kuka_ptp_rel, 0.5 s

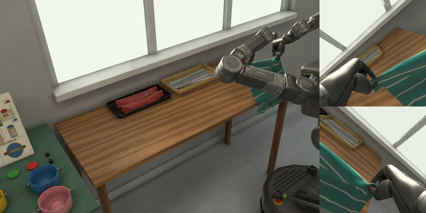R joints 130 38 -88 129 79 -91 91, 434 -91 174, 2 0 -100, 100 0 2, 0, tips 16 39 123, 16 55 124, 7 46 63, -10 43 56, -22 42 51. L joints 130 50 -86 128 82 -91 78, 446 154 198, 3 1 -100, -100 0 -3, 0, tips 16 -38 123, 17 -53 124, 7 -45 63, -10 -43 56, -22 -42 51. Torso joints 147. Base. Camera -550 1330 937, 71 -44 -55, -56 -83 -6

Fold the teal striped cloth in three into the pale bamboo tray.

R: PTP_REL {A1 -4.20, A2 -0.39, A3 -4.28, A4 -4.59, A5 -9.40, A6 4.69, A7 -2.91}
L: PTP_REL {A1 -5.62, A2 -1.08, A3 -3.34, A4 -4.67, A5 -9.82, A6 5.49, A7 -2.52}
SET_torso({t1 1.0})
